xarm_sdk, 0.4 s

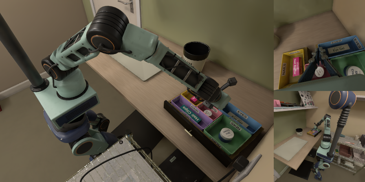R 504 -511 77, 64 -10 -76, -11 -99 4, 2. Base. Camera -81 -650 712, 41 54 -73, 75 -65 -7
arm.set_servo_cartesian([504.1, -511.4, 76.8, 176.7, -40.3, -4.1])
arm.set_gripper_position(11)
base.move(0.0, 0.0, 0.0)

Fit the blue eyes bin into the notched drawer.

arm.set_servo_cartesian([503.9, -511.0, 69.0, 176.7, -40.3, -4.1])
arm.set_gripper_position(89)
base.move(0.0, -0.1, 0.0)
